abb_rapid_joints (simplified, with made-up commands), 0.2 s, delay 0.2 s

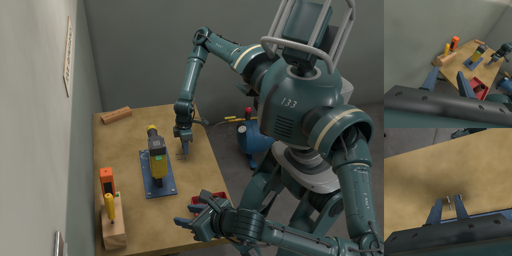R joints 71 88 -115 125 -118 56 -119, 255 -374 30, -1 0 -100, 26 97 0, 28. L joints 50 57 -36 102 108 -61 -38, 517 188 333, 34 -80 -49, -92 -40 1, 44. Torso joints 416. Base. Camera 808 826 1147, -35 -71 -61, -89 45 -1
T_ROB_R: MoveAbsJ [71.5,87.9,-114.9,124.9,-118.4,56.4,-119.3], v10, fine, tool0;
T_ROB_R: g_MoveTo 28.5;
T_ROB_L: MoveAbsJ [49.7,57.4,-35.6,102.0,108.1,-61.2,-37.7], v10, fine, tool0;
T_ROB_L: g_MoveTo 43.6;
Set_torso [415.6];
Set_base [0.0,0.0,0.0];

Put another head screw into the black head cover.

T_ROB_R: MoveAbsJ [69.4,85.7,-115.9,122.8,-120.6,53.7,-117.5], v50, fine, tool0;
T_ROB_R: g_MoveTo 20.4;
Set_base [-0.1,0.0,0.0];
